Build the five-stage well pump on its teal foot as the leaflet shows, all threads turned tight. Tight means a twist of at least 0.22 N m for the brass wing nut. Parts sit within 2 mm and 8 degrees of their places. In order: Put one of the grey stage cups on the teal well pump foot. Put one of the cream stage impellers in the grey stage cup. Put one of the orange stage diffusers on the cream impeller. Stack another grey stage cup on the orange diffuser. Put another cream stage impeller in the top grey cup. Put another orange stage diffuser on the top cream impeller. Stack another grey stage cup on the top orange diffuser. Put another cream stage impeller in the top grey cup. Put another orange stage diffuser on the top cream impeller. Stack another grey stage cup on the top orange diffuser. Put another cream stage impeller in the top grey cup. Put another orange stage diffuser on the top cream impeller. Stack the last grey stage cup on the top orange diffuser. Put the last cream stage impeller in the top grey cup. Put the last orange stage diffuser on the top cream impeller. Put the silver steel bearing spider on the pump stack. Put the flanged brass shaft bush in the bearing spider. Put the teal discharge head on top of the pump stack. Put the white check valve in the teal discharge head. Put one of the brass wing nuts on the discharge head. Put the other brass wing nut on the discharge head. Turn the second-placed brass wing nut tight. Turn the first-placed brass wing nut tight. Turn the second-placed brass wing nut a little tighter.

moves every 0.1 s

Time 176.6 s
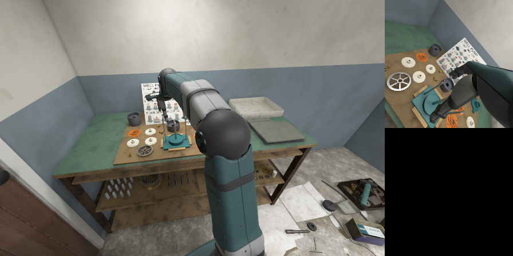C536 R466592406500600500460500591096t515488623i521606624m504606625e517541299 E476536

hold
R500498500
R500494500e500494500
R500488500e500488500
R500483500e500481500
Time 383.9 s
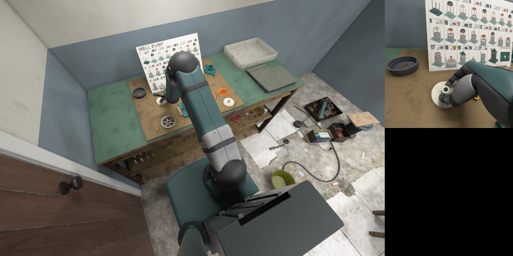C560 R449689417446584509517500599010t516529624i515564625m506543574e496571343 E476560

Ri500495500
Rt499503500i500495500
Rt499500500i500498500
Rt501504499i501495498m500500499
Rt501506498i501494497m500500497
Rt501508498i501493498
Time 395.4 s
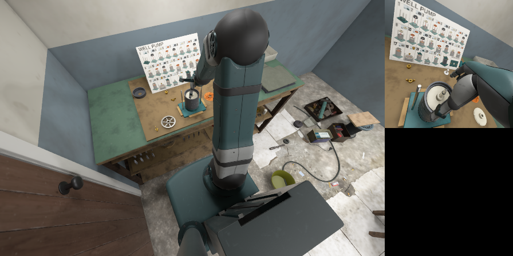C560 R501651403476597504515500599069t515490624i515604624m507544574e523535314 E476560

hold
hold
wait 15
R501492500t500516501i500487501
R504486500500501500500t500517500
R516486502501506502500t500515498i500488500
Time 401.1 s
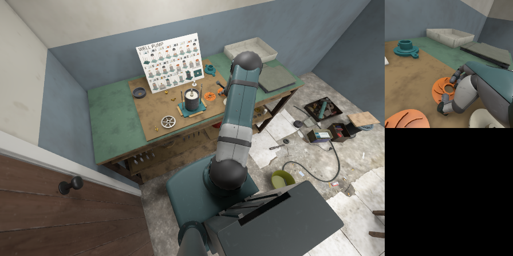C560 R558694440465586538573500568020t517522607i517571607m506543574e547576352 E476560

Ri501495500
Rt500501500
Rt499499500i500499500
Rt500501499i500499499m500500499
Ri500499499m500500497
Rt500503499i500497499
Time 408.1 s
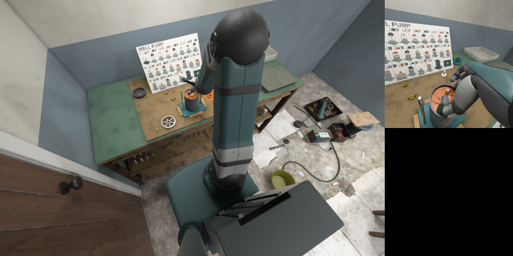C560 R500651403454586522543500590026t517519606i516575607m506543574e523535314 E476560

hold
R500500500
hold
R500499500
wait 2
Rt500500501i500501502m500500501
Rt501495508i500507510m499501512
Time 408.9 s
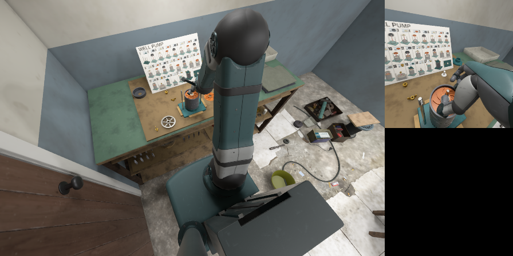C560 R500650403454586522543500590026t517518607i516576609m506543574e523535314 E476560

Rt501486516i501519517m498512533
Rt498476516i503524515m498542548
Rt499475509i504519507m499555539
Rt501483502i504508501m500546519
Rt499493500i503504499m500529503
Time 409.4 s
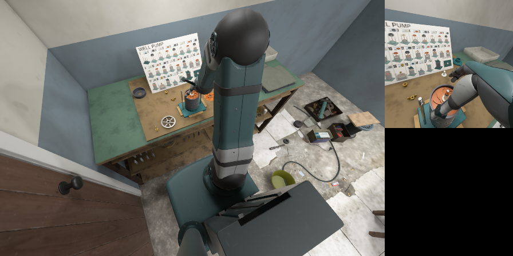C560 R500650403454586522543500590094t517490624i520602625m504596626e523535314 E476560

Rt499497499m500514499
Ri501504499
R499500500
R494501500500498499500
R486502500499496499500
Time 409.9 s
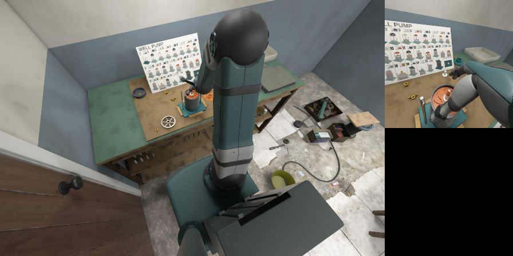C560 R499651403454586521541499591096t515488623i521606624m504606625e523535314 E476560

R471503500499491497500
R458503500499487496500
R449504500500485495500
R445505499499484495500
R443506501499484495500
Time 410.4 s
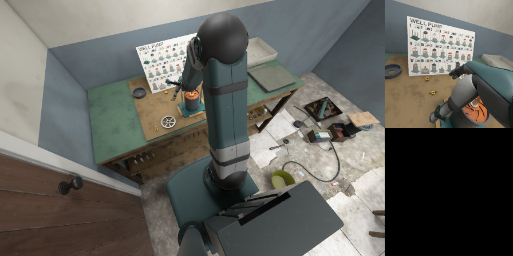C560 R476653402457590509518499598096t515488623i521606624m504606625e516537317 E476560

R443507503500484495500
R444509506500484495500
R445511509500485494500
R446513512501486495500
R447515515501487495500
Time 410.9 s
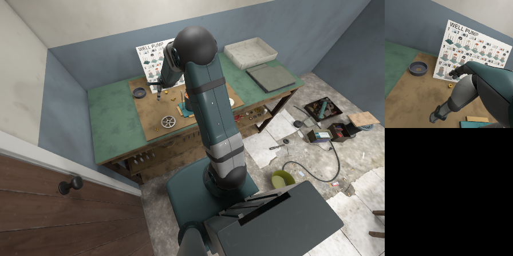C560 R449659407466594499491498600096t515488623i521606624m504606625e503546325 E476560

R449517518501488495500
R452518521501489495500
R454520524501490495500
R456521527501491496500
R459523530501492496500
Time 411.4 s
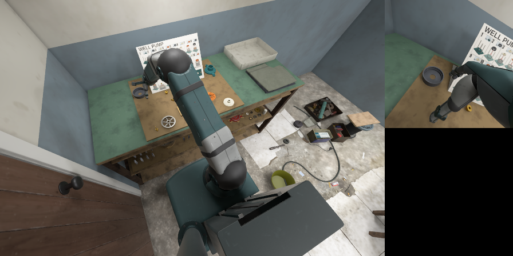C560 R425669418476597494473499596096t515488623i521606624m504606625e490564335 E476560

R461524531501492496500
R463523532501493496500
R465522531502493497500
R473517524502495498500
R484511515501497499500
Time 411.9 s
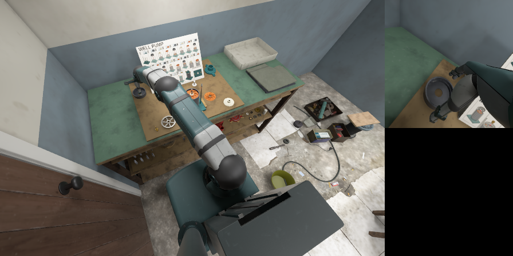C560 R409680432484598493462500592096t515488623i521606624m504606625e480594343 E476560

R492505508
R496503505501499500500
hold
hold
R500499501
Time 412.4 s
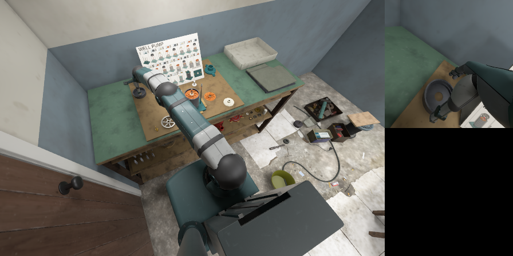C560 R407681434484599493461500592096t515488623i521606624m504606625e479602344 E476560

hold
hold
hold
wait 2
R500505498
R500511497
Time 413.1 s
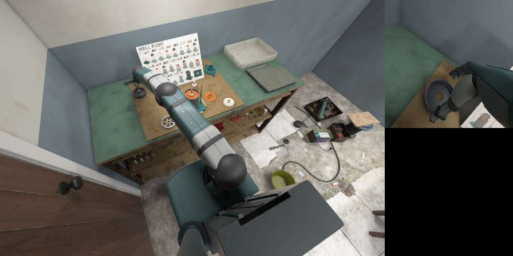C560 R407682433484598493461500592096t515488623i521606624m504606625e479602344 E476560

R499515497
R499515498
R500513499
R500509500
hold
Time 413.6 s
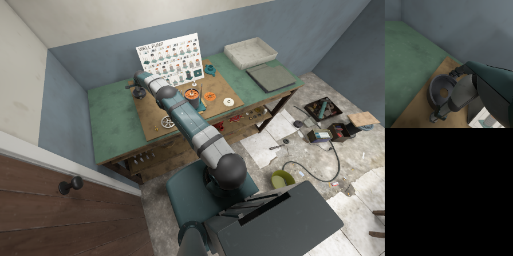C560 R406688433484598493461500592096t515488623i521606624m504606625e479606345 E476560

R500502500
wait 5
Rt500510501i500492501m500494500
hold
Rt500509501i500492501
Rt499502500i500499500m500494500
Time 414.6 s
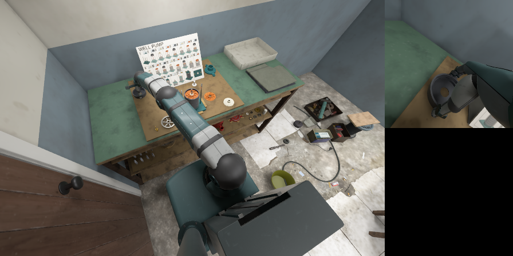C560 R406689433484598493461500592089t515496624i521599625m504601625e479607345 E476560

Rm500494500
hold
Rt500506501i500496501m500500501
Rt500511501i500494501m500499500
Rt501515501i500492501m500497500
Rm500496500
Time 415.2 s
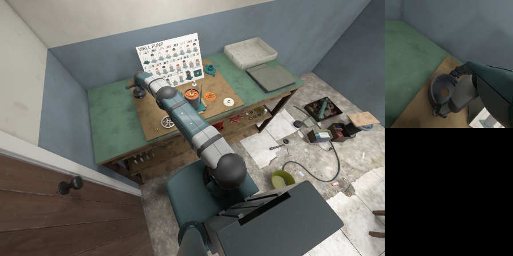C560 R406689433484598493461500592085t515498624i522598625m504599625e479607345 E476560

Rt501513501i499492501
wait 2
R501492500
R502483499
R511471496500501500500
R522464493500502500500
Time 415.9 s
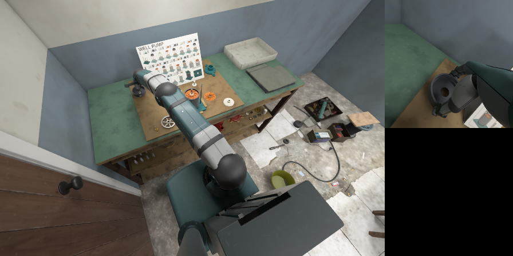C560 R407684433484598493461500592085t515498624i521598625m504599625e480599344 E476560

R532460490500503500500
R537462488499503499500
R539463487499504499500
R540463487500504500500
R540463487500504500500
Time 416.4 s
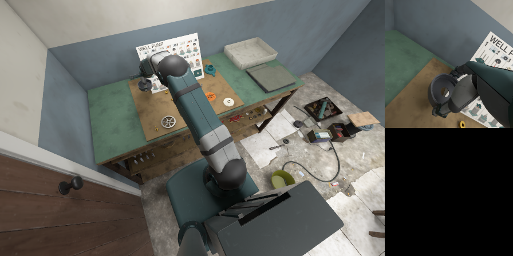C560 R426663426483598495467499594085t515498624i521598625m504599625e490568338 E476560

R541464487499504499500
R542467487499505499500
R544469486499505499500
R546472486499505499500
R547475486499506499500
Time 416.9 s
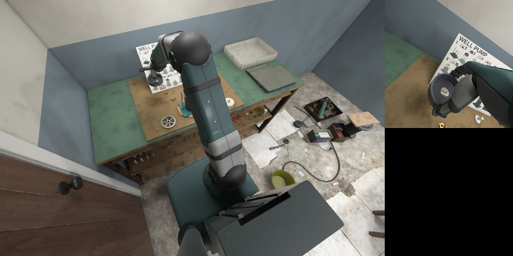C560 R448646419483598496475500597085t515498624i521598625m504599625e502549328 E476560

R549479485499507500500
R550482485500507500500
R552486484500507500500
R553490484499508499500
R553494484499509499500
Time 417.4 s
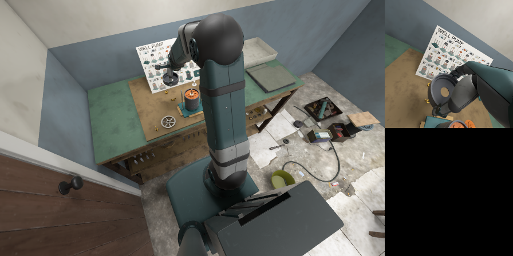C560 R473638411482598498488499599085t515498624i521598625m504599625e515537315 E476560

R553496484499509499500
R552498485500509499500
R549499486500509499500t499512501
R537500490500507500500
R523500494499504500500
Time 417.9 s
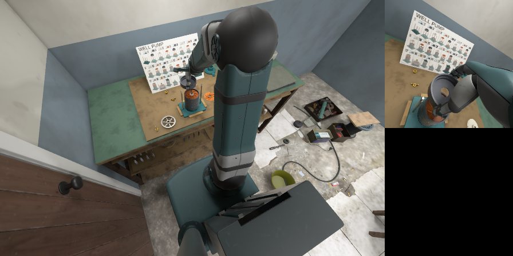C560 R497637403482598501503499600085t515498624i521598625m504599625e523531306 E476560

R512501497499502499500
R507500499
R505500500
hold
R501500500t501513501
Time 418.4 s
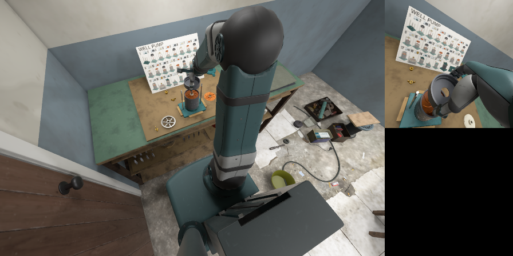C560 R501637402483599501505500600085t514498624i521598625m504598625e524531305 E476560

hold
hold
R500504500
R500509500
R499513499
R499515499
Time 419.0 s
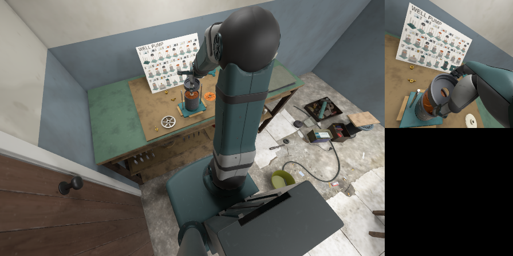C560 R501640402483599501505500600085t514498624i521598625m504599625e524532307 E476560

R500519499
R500522500
R500524500
R500523500
R500518499
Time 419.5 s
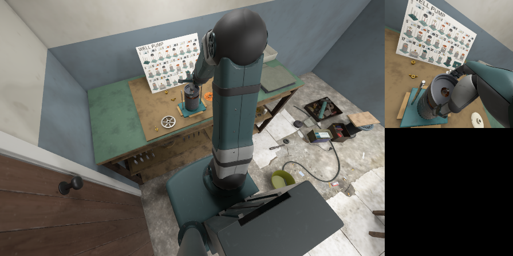C560 R501652402483599501505500600085t515498624i521598625m504599625e522535314 E476560

R500511500
R500506500
R500504500t502513501
hold
R499500501
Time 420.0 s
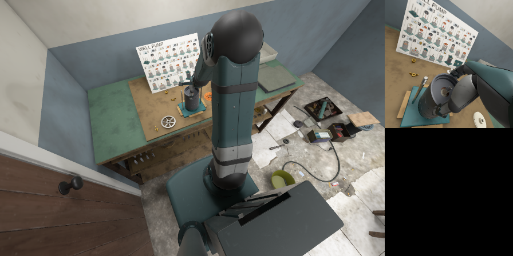C560 R500655402483599501505500600085t516498624i521598625m504598625e522536317 E476560

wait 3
Rt500506501i500496501m500498500
Rt499500500i500499500m500499500
Rt500498500i500502500m500502500
Rt500496500i500504500m500505500
Rt500490499i500508499m500508500
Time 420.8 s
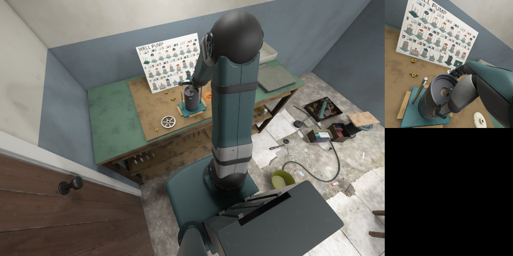C560 R500655402483599501505500600090t515495624i521601625m504600625e522536317 E476560

hold
Rt500495499i500503499
Rm500501500
Ri500499500
hold
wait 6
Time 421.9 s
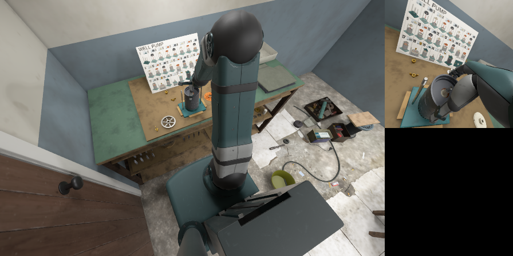C560 R500655402483599501505500600096t516487623i521606624m504607625e522536317 E476560

R500498500
R500494500
R500488500
R500484500
R500483500
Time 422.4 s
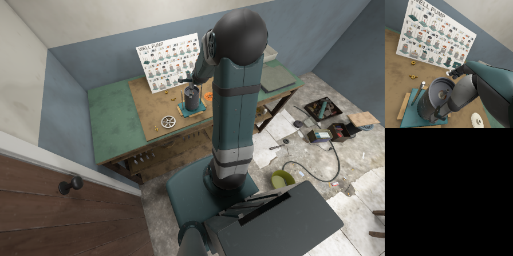C560 R500651402483599501505500600096t516487623i521606624m504607625e522535314 E476560

R500487500
R500491500
R500495500
R500497500
hold
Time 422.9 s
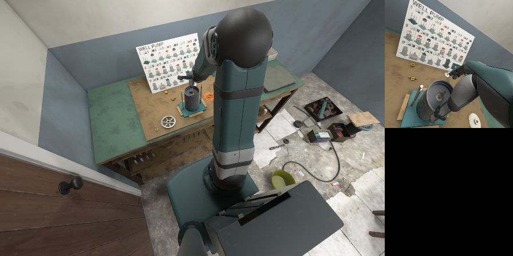C560 R500646402483599501505500600096t516487623i521606624m504607625e523533311 E476560

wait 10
Rm500499500
Ri499500500m500487500
Ri497500500m500461491
Ri495500500m501443468
Ri495500500m502452454
Rm502475459
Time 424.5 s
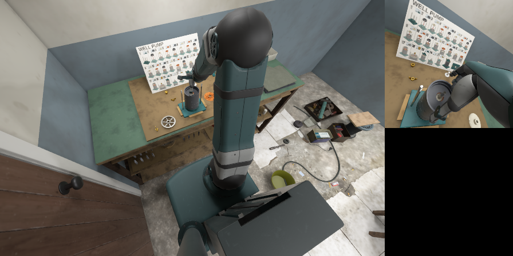C560 R500646402483599501505500600076t516487623i517606624m505550597e523533311 E476560

Rm501493477
hold
hold
R507498503500500499500t500515502i500491502
R517496506500500497500t500518502i500488502
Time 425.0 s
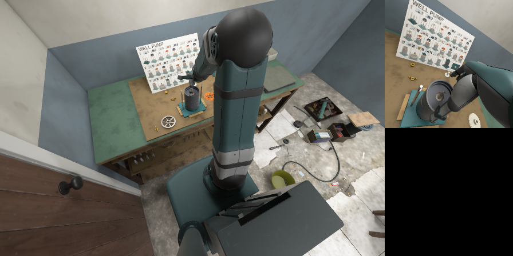C560 R501646403483599501505500600069t516490623i515604624m506543575e523533311 E476560

R532496510500501496500i500487501
R544499513500502495500t500511500i500489500
R551507513500503494500t500504500i500489500
R553515512500504495500t500505500i500496500
R552523510500505496500i500496500
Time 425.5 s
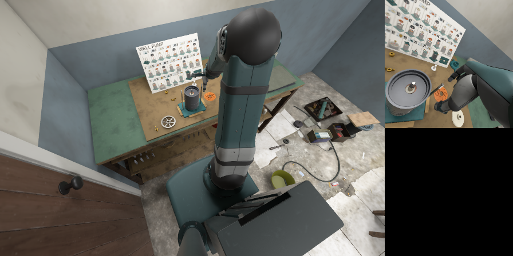C560 R522648408492600501509500600042t516508625i515585626m506543575e529535315 E476560

R550530508500506496500t500505500i500497500m500500499
R548534507500506497500t500514499i500487499m500500497
R547536505500506497500t500502500i500496500m500500499
R546537505500506497500t500498500i500502500m500500501
R546536505500505497500
